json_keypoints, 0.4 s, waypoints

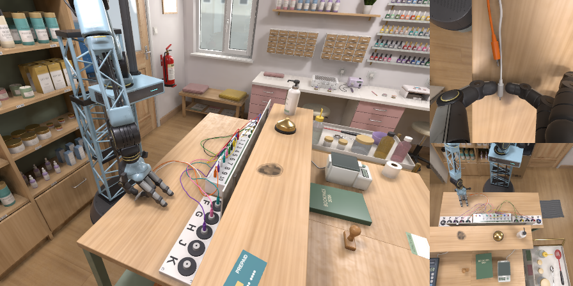R 559 -320 6, 4 2 -100, 95 31 4, 14, tips 0 -20 158, 30 123 158, 0 17 160, -30 125 157. Camera 1168 -727 682, -46 72 -52, 83 56 4
{"arm": {"points": [554.3, -322.8, 126.3, 543.1, -325.7, 5.6, 575.3, -315.2, 7.2], "thumb": [0.0, -19.8, 158.0], "index": [30.3, 123.2, 158.4], "middle": [0.0, 17.4, 160.2], "ring": [-30.3, 124.9, 156.8]}}

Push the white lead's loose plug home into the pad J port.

{"arm": {"points": [554.3, -322.8, 126.3, 549.0, -323.8, 5.9, 569.5, -317.1, 6.9], "thumb": [0.0, -15.2, 158.0], "index": [30.3, 124.8, 157.5], "middle": [0.0, 10.8, 160.2], "ring": [-30.3, 125.0, 156.4]}}
